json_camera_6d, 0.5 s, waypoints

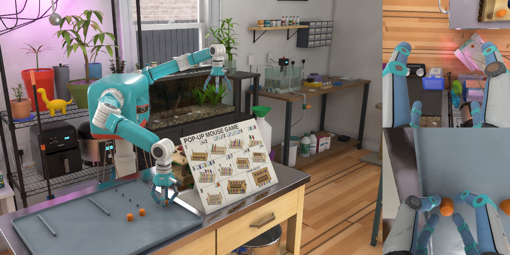R -102 285 1412, 1 96 29, -100 0 7, 30, tips 0 -20 123, 25 0 123, 0 23 123, -25 0 123. L 149 -221 2071, 2 96 29, -10 29 -95, 126, tips 0 73 123, 73 0 123, 0 -73 123, -73 0 123. Base. Camera 1625, -2 -96 -29
{"right": {"position": [-0.102, 0.285, 1.412], "rotation": [-0.064, 0.293, -0.954, -0.998, -0.005, 0.065], "gripper": 0.030, "thumb": [0.000, -0.020, 0.123], "index": [0.025, 0.000, 0.123], "middle": [0.000, 0.023, 0.123], "ring": [-0.025, 0.000, 0.123]}, "left": {"position": [0.149, -0.221, 2.071], "rotation": [0.995, 0.013, -0.102, -0.101, 0.294, -0.950], "gripper": 0.126, "thumb": [0.000, 0.073, 0.123], "index": [0.073, 0.000, 0.123], "middle": [0.000, -0.073, 0.123], "ring": [-0.073, 0.000, 0.123]}, "base": [0.000, 0.000, 0.000]}

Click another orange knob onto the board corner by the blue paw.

{"right": {"position": [-0.102, 0.288, 1.414], "rotation": [-0.063, 0.292, -0.954, -0.998, -0.004, 0.065], "gripper": 0.012, "thumb": [0.000, -0.011, 0.123], "index": [0.018, 0.000, 0.123], "middle": [0.000, 0.015, 0.123], "ring": [-0.018, 0.000, 0.123]}, "left": {"position": [0.149, -0.221, 2.071], "rotation": [0.995, 0.014, -0.101, -0.101, 0.294, -0.950], "gripper": 0.126, "thumb": [0.000, 0.073, 0.123], "index": [0.073, 0.000, 0.123], "middle": [0.000, -0.073, 0.123], "ring": [-0.073, 0.000, 0.123]}, "base": [0.000, 0.000, 0.000]}
